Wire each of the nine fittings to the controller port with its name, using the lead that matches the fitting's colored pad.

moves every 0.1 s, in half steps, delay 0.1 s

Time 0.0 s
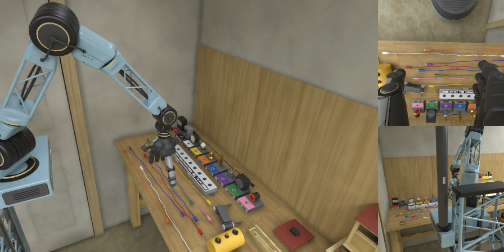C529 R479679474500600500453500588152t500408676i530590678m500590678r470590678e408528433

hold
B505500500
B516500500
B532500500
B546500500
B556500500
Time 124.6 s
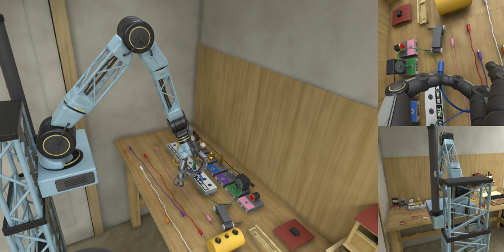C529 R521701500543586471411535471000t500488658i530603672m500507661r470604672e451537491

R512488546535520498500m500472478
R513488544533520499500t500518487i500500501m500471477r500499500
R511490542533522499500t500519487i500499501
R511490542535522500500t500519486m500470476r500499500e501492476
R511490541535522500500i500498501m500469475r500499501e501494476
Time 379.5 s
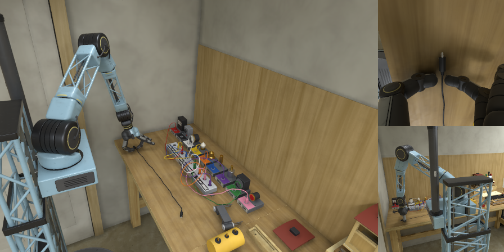C529 R419741603521598506585479549016t500479657i530621661m500519660r470623659e385564564

Rt500501500
Rt500501500i500505496m500499500
Ri500504496
Ri500502498
R500498498e507496497
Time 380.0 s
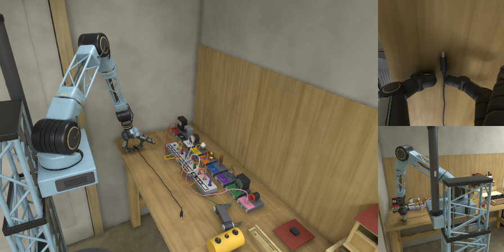C529 R419741603521598505585479549016t500479658i530624657m500518660r470624657e385564564

R500492498
R500486500
R498478500
R498470500
R500462498
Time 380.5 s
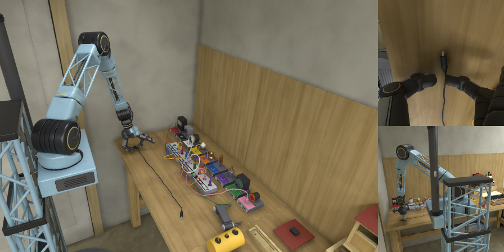C529 R419738602521598506585479549015t500479658i530625657m500518660r470624657e386561562

R502466498
R502482498500500500500
hold
hold
R500500500
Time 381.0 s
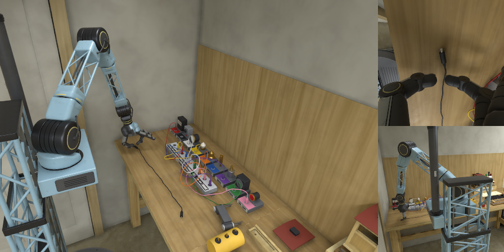C529 R419733602521598506585479549015t500479658i530625657m500518660r470624657e387557559

R500494500
R500468498
R502442498500498500500
R505442497496490507500
R507462497491482512500
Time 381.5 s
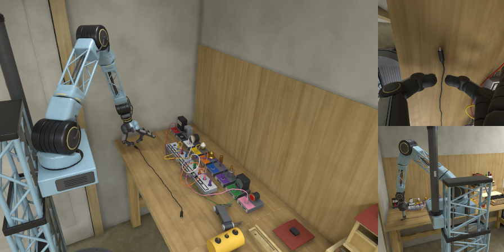C529 R420725602520598506584479550015t500479658i530625657m500518660r470624657e391550553

R513480497490480518500e600488465
R509486498493482521500e600496465
R505488497499484524500e603500464
R507490495502486525500e605504461
R507494497506486526500e606508457
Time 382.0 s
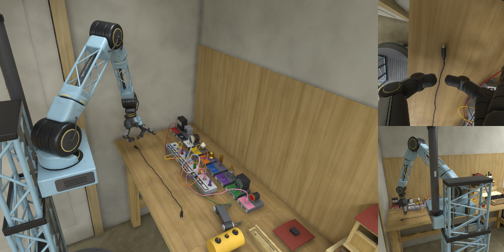C529 R421720602504600503577495563015t500479658i530625657m500518660r470624657e415549544

R507494497508488527500e608512451
R507494497512490527500e607516446
R507496497517492526500
R507498495519492525500e608524441
R507498495521494525500e605528436
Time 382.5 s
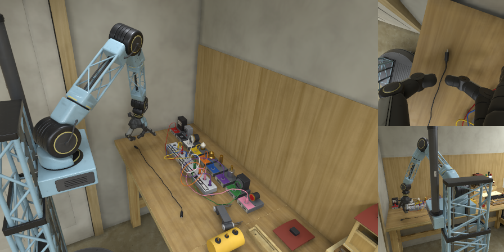C529 R422719601482598512571504571015t500479658i530625657m500518660r470624657e439552532

R507498497523496524500
R505498495526496522500e608544424
R507498495528498521500e609550418
R507500495529500519500e608560414
R507502495529500517500
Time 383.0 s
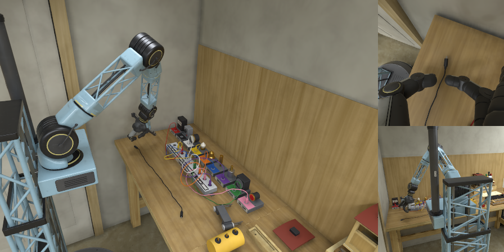C529 R423718601465589530567501574015t500479658i530625657m500518660r470624657e464562514

R507500495529502517500
R505502495531502515500
R507502495534504514500
R509508496534504512500
R512514494530504511500
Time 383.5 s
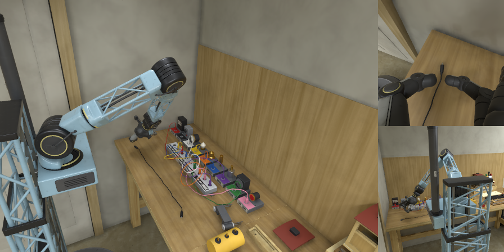C529 R424717601456573552568490572015t500479658i530625657m500518660r470624657e488586488

R510528494525504508500
R507542497
R502544498505502503500
R500526500
hold
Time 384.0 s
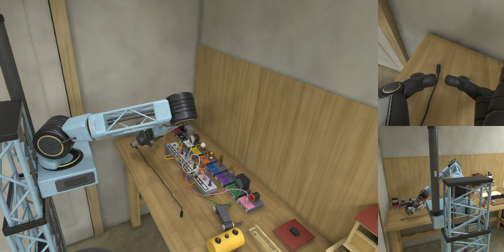C529 R426725600454563562570483569015t500479658i530625657m500518660r470624657e497607477

hold
hold
R493520513
R486538526
R483552531
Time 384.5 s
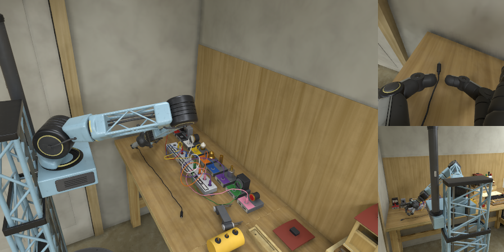C529 R425727601454563562570483569015t500479658i530625657m500518660r470624657e497611480

R486552526
R491546514
R495540511
R497532505
R500526502
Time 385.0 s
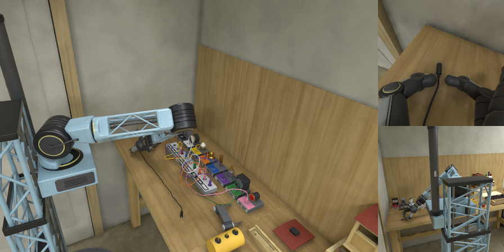C529 R422739607453563562570484569015t500479658i530625657m500518660r470624657e498622486

R500514498
hold
R502508500
Rt500499501
hold
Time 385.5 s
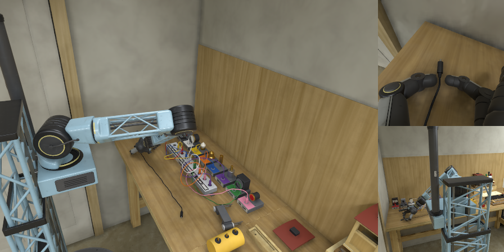C529 R422741607453563562571485569014t500480657i530625657m500518660r470624657e497622487

Rt500502501m500497500
Rt500504501m500495500
Rm500495500
Rt500504500m500495500
Rt500504500m500495500
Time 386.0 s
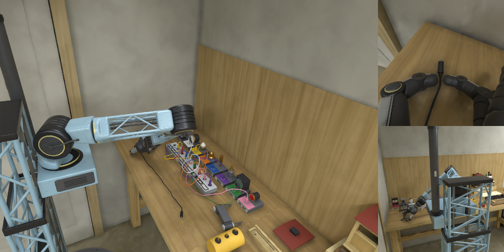C529 R422741606453564561571485569007t500483658i530625657m500513660r470624657e497622487

Rt500504500m500495500
Rt500504500m500495500
Rt500504500m500496500
Rt500504500m500495500
Rt500505500m500495500
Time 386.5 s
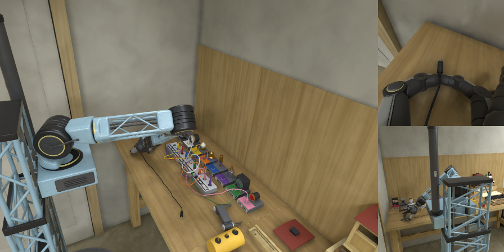C529 R422741606453564562570485569000t500486658i530625657m500508661r470624657e497622487

Rt500504498i500499501m500493496r500499501
Rt500514491i500494505m500478484r500494505
Rt500513492i500493506m500480485r500493506
Rt500510495i500493506m500484490r500492506
R502502500t500507496i500493506m500488492r500492506
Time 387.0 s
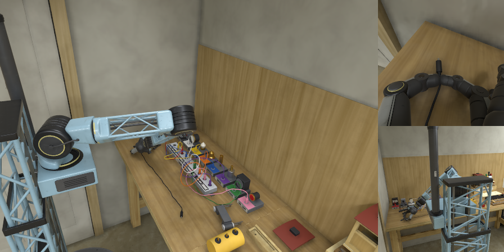C529 R422741607454563562570484569000t500487658i530619662m500506661r470619661e498622487

R502496500t500505498i500495503m500491495r500494505
R500488500t500503499i500499500m500494497r500497503
R498480500500500500500i500504497r500499501
R500472500r500502498
R500464500t500504498r500504497
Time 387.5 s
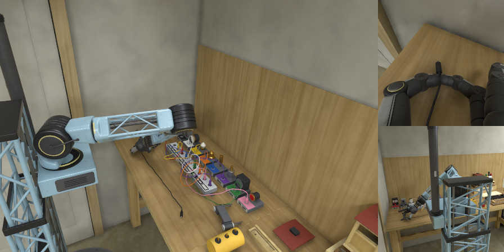C529 R422738607454563562571483569000t500486658i530616665m500506661r470615665e497619487

R500450500r500501499
R498434500r500499501
R500440502r500499500
R500468500r500499500
hold
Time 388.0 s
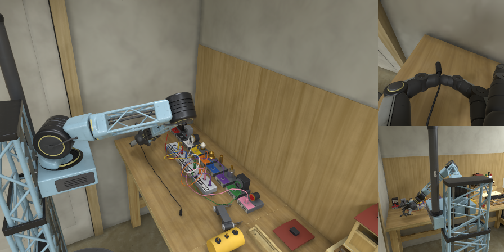C529 R422725607454564562571483569000t500486658i530618663m500506661r470616664e496607485

Rr500499501
hold
R502496500
R513476499501496494500
R525456498501494486500
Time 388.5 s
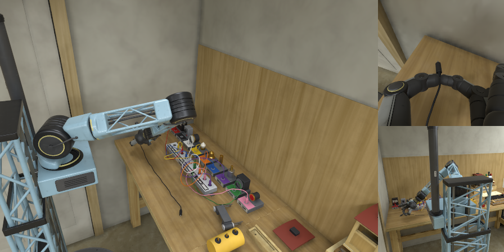C529 R423724607454564562570482569000t500486658i530618663m500506661r470615665e495605485

R529454498501488476500
R526466502501484469500
R526476504500482465500
R526478504500480463500
R524480503502480464500
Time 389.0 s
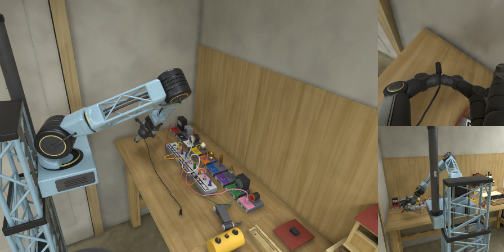C529 R431715607464574557553465578000t500486658i530618663m500506661r470615665e485581493

R524482501502480466500
R522482501500478465500
R522482503500478465500
R522484503502478466500
R524486501501478467500r500501499
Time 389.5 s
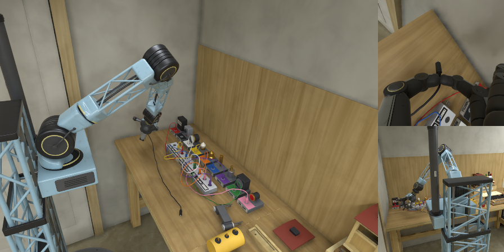C529 R437711607477582553524452584000t500486658i530618663m500506661r470615665e471563502

R525486499501476467500
R522486501501476467500
R520488503501476467500m500494496
R522488501501474469500
R522490501499474469500m500493496
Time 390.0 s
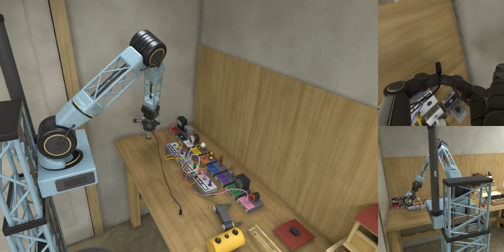C529 R443708608489585551492448585000t500486658i530618663m500506661r470616664e458552509

R525490499499474469500
R522490501501474469500i500502498m500494496r500501499
R523492499500472471500
R525492498500472471500
R525494498498472473500
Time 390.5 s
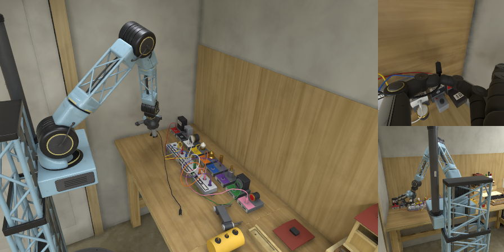C529 R450706607499587550459454579000t500486658i530617664m500506661r470617663e447546515

R525494499498470473500r500501500
R529494498498470473500e476490515
R531496497498470473500m500493496e478492514
R531498499498470475500r500500499
R533500499496470474500m500494496r500502498
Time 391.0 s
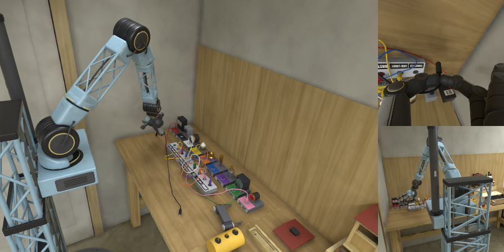C529 R457705607505587549430468564000t500486658i530617664m500506661r470618663e442543518

R537500498496470474500r500501499
R539502499495468476500r500500501
R545508500495468476500
R553516502493468478500r500499501
R556524507493472478500r500502498
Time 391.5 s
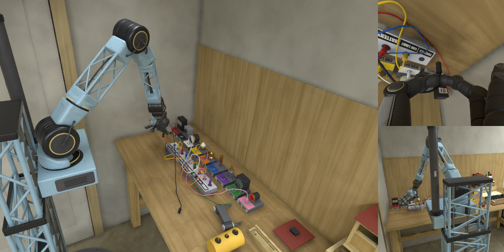C529 R467707607510587547410487542000t500486658i530617664m500506661r470617663e442545520

R559534509495482487500
R556544515497494493500
R546546515
R529538515
R514522509
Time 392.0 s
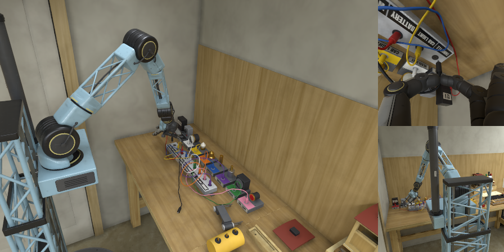C529 R480717611512588546406494535000t500486658i530616664m500506661r470617663e450556524

hold
R500500498r500503497
Rr500503498
Ri500503497
R500500498500498500500
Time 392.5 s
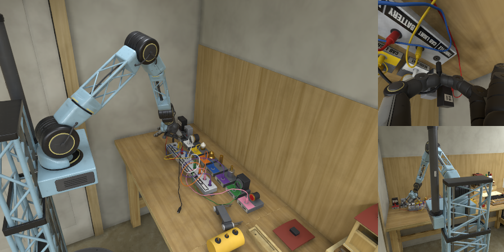C529 R481718611512588546406495535000t500486658i530616664m500506661r470618663e451556525

R503508503r500501499
R510520510
R513526515i500505496r500499501
R509520512r500498501
R505514507
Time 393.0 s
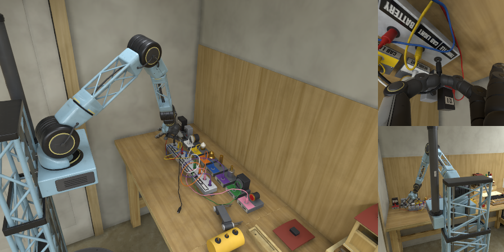C529 R483722613511588546406494534000t500486658i530615665m500506661r470619662e454561527

R504510509
R503512507r500498501
R502512498
R500512492
hold
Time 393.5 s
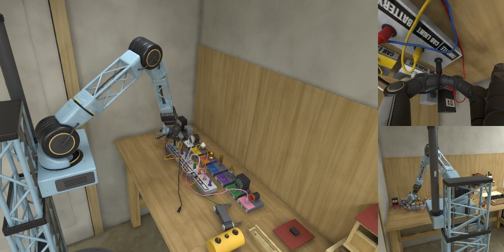C529 R483724614512588546406495534000t500487658i530616664m500507661r470615664e454563529

Rr500501500
Ri500504497
Rr500501499
Rr500501499
R500506500493500503500i500502498
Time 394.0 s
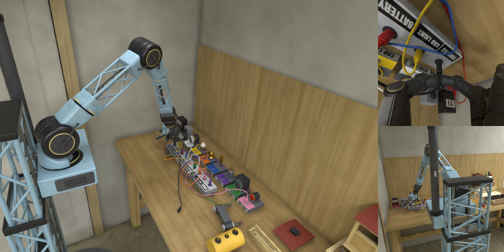C529 R483724614512588546406495534000t500487657i530620662m500507660r470616664e454563529

R500506500480500508500
R504508499477500509500
R507514497i500498501
R500522498495500503500
R496528499
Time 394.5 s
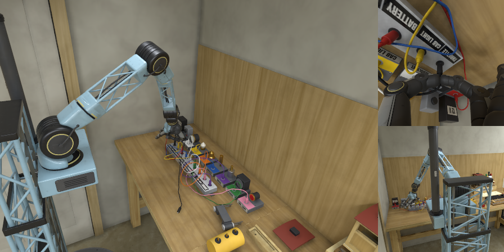C529 R483725614508593536406495535000t500487657i530618662m500507660r470617663e462567523

R500530498
R502524498
R500516498
R500504500
R500496500
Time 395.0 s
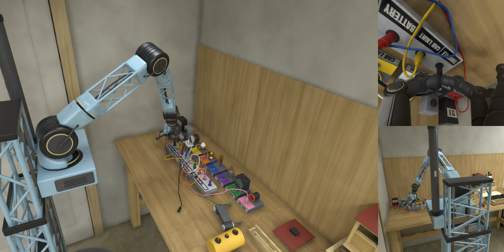C529 R483726613508593536406494535000t500487656i530618662m500508659r470617663e462568523

R500490500
R500490500
Ri500500501
Rt500504498i500499501m500492496r500499501
Rt500505497i500498502m500492495
